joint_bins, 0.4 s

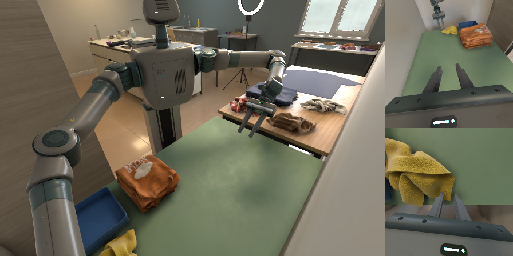R joints 82 40 -106 43 101 -75 -92, 721 -512 16, -7 -1 -100, 99 8 -7, 32. L joints 77 74 -89 129 109 -33 -37, 488 181 211, 22 -79 -57, -97 -26 -1, 44. Torso joints 686. Base. Camera 936 -346 699, -72 40 -57, 51 86 -4

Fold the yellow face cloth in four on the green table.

126 126 129 125 128 129 127 63 128 128 128 128 128 128 128 89 128 128 128 128
